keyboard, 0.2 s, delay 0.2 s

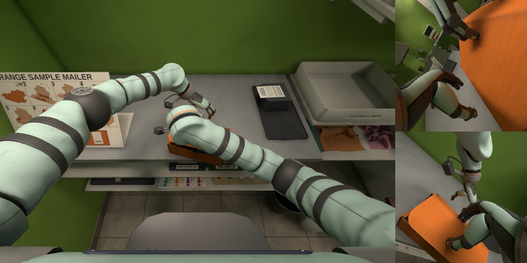R -10 488 338, 1 100 3, 28 -3 96, 48, tips 13 9 104, 17 70 105, 4 69 105. L 16 549 468, 5 99 14, -97 1 24, 56, tips 12 -5 105, 17 -73 105, 4 -74 105. Base. Head 0 54. Camera 1526, 0 82 57, 100 0 0

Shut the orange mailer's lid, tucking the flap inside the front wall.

R> x1 L> a1
